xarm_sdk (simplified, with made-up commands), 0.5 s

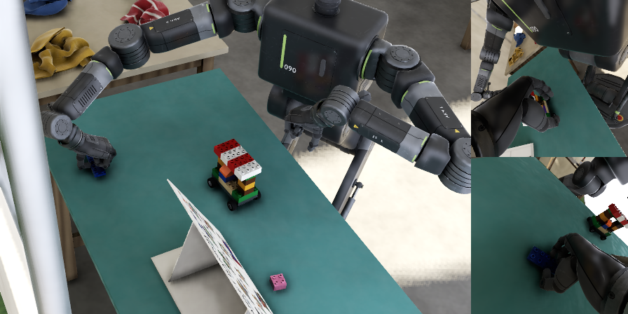R 451 -415 3, 0 0 -100, -82 58 0, 16, tips 17 23 107, 18 65 108, 6 44 69, -10 40 61, -21 40 55. L 220 81 203, 0 0 -100, 41 91 0, 44, tips 15 -17 124, 23 -76 126, 7 -77 125, -10 -40 66, -21 -40 59. Base. Camera 1445 511 1341, -65 -33 -69, -52 85 8
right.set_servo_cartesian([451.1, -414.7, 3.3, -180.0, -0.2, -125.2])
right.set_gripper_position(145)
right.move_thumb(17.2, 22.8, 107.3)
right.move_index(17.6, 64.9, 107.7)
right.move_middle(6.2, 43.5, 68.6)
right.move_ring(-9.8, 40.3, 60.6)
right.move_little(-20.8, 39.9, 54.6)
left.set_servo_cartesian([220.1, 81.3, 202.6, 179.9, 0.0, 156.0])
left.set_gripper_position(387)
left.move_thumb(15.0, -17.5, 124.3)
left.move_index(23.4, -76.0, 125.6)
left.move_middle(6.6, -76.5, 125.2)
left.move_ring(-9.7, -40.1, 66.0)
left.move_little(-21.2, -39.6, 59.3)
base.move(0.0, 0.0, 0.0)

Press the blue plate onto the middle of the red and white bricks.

right.set_servo_cartesian([440.6, -387.7, 64.0, -180.0, -0.2, -124.7])
right.set_gripper_position(14)
right.move_thumb(16.5, 25.6, 105.4)
right.move_index(19.5, 56.8, 104.9)
right.move_middle(6.2, 43.5, 64.2)
right.move_ring(-9.7, 41.5, 56.4)
right.move_little(-20.8, 39.9, 52.6)
left.set_servo_cartesian([219.9, 81.2, 202.7, 179.9, 0.0, 156.0])
left.move_thumb(15.0, -17.0, 124.3)
left.move_middle(6.7, -76.6, 125.1)
left.move_ring(-9.7, -40.1, 65.9)
left.move_little(-21.4, -39.5, 58.8)
base.move(0.0, 0.1, 0.0)
